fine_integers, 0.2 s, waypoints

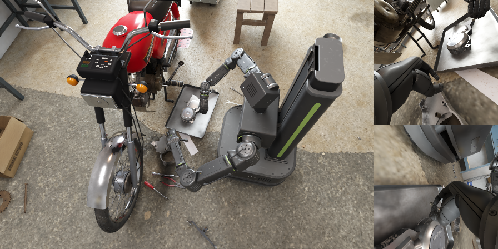R 387 -214 74, 31 23 -92, -47 88 5, 0, tips 15 31 90, 16 44 92, 6 36 57, -8 35 50, -18 34 46. L 521 38 123, 5 -9 -99, -47 87 -10, 4, tips 13 -27 103, 14 -51 104, 5 -36 62, -8 -34 55, -18 -33 49. Base. Camera 175 650 1551, 18 -44 -88, -97 -24 -7
38748,-21383,7397,-6639,26848,2062,0,1468,3103,9028,1613,4414,9176,554,3640,5687,-798,3528,5000,-1825,3403,4563,52140,3771,12287,-7645,30149,-1568,383,1311,-2713,10298,1376,-5065,10365,503,-3645,6181,-818,-3405,5534,-1783,-3271,4945,0,0,0

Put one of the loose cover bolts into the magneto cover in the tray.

39509,-19512,8945,-6744,24824,3028,30,1494,3319,8917,1613,4064,8976,552,3642,5700,-799,3531,5002,-1777,3408,4524,52124,3785,12278,-7645,30149,-1557,0,1455,-4208,9678,1555,-3638,9754,503,-3644,6046,-817,-3398,5393,-1744,-3310,4846,-1,-1,-3
